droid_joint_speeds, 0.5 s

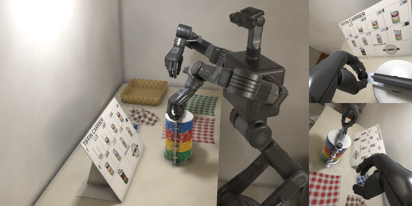R joints 110 73 -72 134 106 -76 22, 315 -194 337, 0 1 -100, 71 71 1, 30, tips 15 24 124, 24 70 126, 7 70 126, -10 40 66, -22 39 60. L joints 124 36 -106 128 76 -85 104, 400 109 265, 0 0 -100, -98 -20 0, 18, tips 15 -31 124, 24 -63 125, 6 -64 125, -10 -40 60, -21 -40 55. Torso joints 296. Base. Camera 794 1328 954, -21 -87 -44, -97 23 0

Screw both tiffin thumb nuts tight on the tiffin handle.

[0.00, 0.00, 0.00, 0.00, 0.00, 0.00, 0.00, 0.68, 0.000, 0.000, 0.000, 0.000, 0.000, 0.000, 0.000, 0.000, 0.000, 0.000, 0.000, 0.000, 0.000, 0.000, 0.000, -0.10, 0.40, 0.05, 0.01, 0.06, 0.65, -1.31, 0.97, -0.001, 0.007, 0.004, 0.000, -0.005, 0.002, 0.000, -0.003, 0.002, 0.000, -0.002, -0.005, -0.002, -0.003, -0.007, 0.000, 0.000, 0.000, 0.000]
